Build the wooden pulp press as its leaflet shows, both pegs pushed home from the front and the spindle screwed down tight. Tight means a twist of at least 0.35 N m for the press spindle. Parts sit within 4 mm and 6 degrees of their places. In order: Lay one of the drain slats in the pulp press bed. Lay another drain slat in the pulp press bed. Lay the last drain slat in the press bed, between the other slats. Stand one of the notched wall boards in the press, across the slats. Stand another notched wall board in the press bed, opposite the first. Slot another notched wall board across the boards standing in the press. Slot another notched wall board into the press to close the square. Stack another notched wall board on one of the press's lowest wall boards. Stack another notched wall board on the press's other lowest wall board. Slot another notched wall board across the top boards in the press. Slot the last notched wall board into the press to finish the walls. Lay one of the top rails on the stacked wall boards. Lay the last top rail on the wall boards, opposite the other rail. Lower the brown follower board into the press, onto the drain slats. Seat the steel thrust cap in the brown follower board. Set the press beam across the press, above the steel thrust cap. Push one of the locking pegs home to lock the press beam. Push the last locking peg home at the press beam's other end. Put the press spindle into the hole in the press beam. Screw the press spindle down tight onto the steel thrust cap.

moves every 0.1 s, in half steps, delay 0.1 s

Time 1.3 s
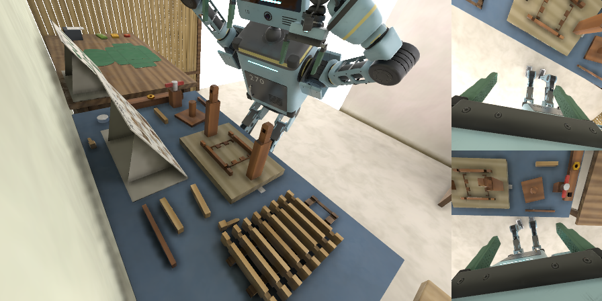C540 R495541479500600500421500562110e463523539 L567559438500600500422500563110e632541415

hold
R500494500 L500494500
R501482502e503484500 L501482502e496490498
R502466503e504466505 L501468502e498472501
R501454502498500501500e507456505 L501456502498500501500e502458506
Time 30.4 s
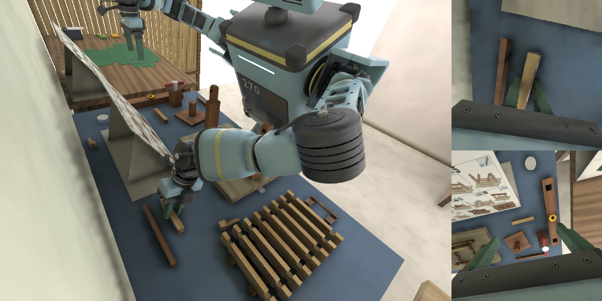C540 R418573465500600500439500579110e444538536 L474641337474595480575533557017e546549315

hold
hold
L500466500
L501428506501500498500
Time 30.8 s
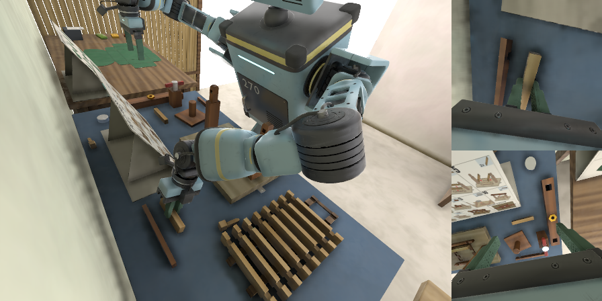C540 R418574465500600500439500579110e444538536 L474641337475595480575532558017e547548315

L503404512504500495500e516438499
Re500500500 L504396518506500492500e514436505
L505394524508500489500e514444505
L507394528508502489500e510444510
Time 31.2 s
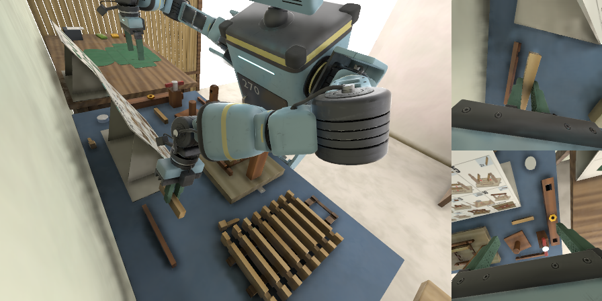C540 R418573465500600500439500579110e444538536 L475619340478596483576528559017e550535315

L507396530507502490500
L508396533507500490500
L510400543508500489500
L512406554508502489500e495452524
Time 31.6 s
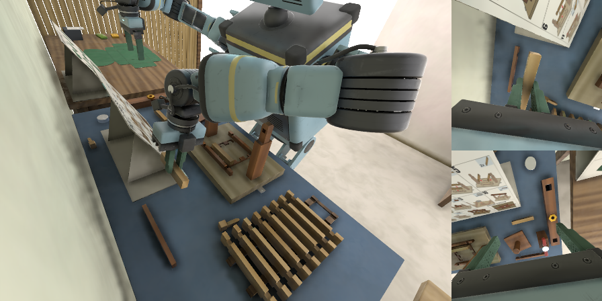C540 R418573465500600500439500579110e444538536 L477596347485598488578519560017e552524318

L514418568507500490500e488452529
L516428582507500490500e482460531
L519444592508502489500e475468534
L518456599508502489500e471472536
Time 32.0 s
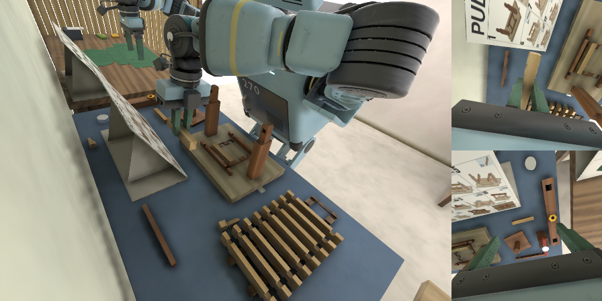C540 R418574465500600500439500579110e444538536 L480579363493600494579509560017e548515325

L520472603509500492500e468474539
L520482600508500493500
L516490585504500495500
L512496564
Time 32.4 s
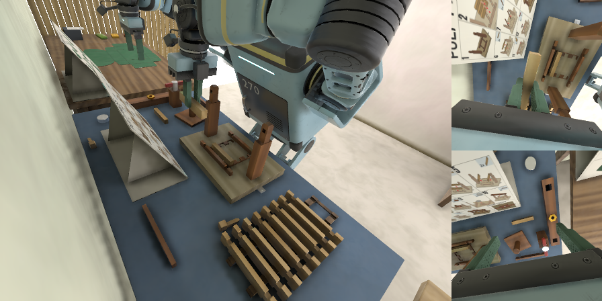C540 R418573465500600500439500579110e444538536 L485573385499600499580501560017e541510334

L506500535
hold
hold
hold
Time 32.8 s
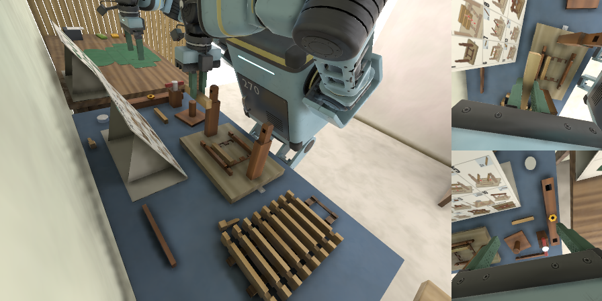C540 R418573465500600500439500579110e444538536 L486573391500600499580501560017e539509336

B499500500
B492501500
B479503500
L506498502500500500500 B465506500
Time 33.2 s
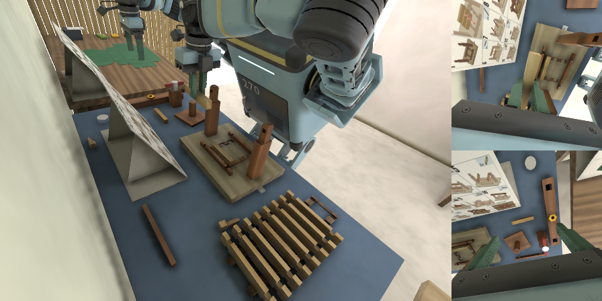C540 R419574466501600500439500579110e447538538 L487574392500600499580500560017e543510338

B453508500
B445509500
B444509500
B446509500
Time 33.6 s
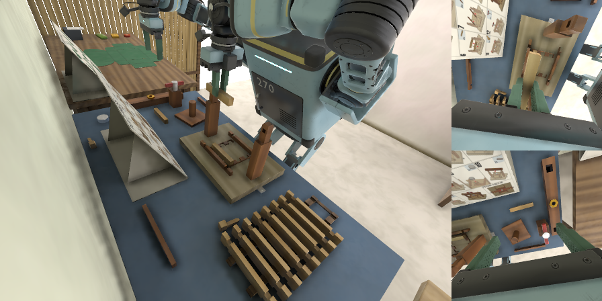C540 R443573478500600500439500579110e468538548 L511573404500600499580500560017e563510348

B452508500
B462506500
B475504500
B490501500
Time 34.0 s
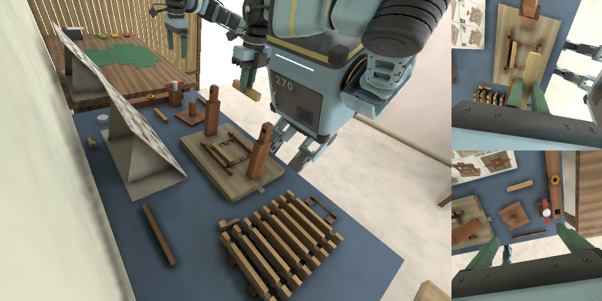C540 R458573486500600500439500579110e484538556 L526573412500600499580501560017e579509356

hold
hold
hold
hold
